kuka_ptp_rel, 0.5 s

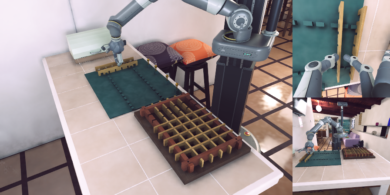R joints 69 59 -3 67 -24 54 44, 255 -701 74, -11 -17 -98, -53 -82 20, 13, tips 0 -19 176, 30 125 157, 0 17 178, -30 125 157. Torso joints 862. Base. Camera 1379 244 794, -68 -45 -58, -51 86 -6

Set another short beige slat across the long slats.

PTP_REL {A1 0.66, A2 2.15, A3 1.31, A4 -0.27, A5 -0.96, A6 -2.84, A7 2.38}
GRIP(12.8)
